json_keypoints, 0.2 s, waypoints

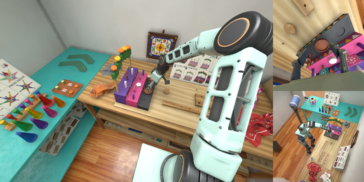R 543 202 120, 9 19 -98, -91 42 0, 88. Base. Camera -9 158 751, 59 19 -79, 30 -95 0
{"arm": {"points": [531.8, 178.6, 236.9, 592.0, 178.9, 119.9, 493.9, 224.6, 119.6]}, "base": [0.0, 0.0, 0.000]}

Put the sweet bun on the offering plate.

{"arm": {"points": [556.6, 146.2, 249.7, 612.0, 135.9, 130.7, 515.1, 184.1, 130.7]}, "base": [0.0, -0.1, 0.000]}
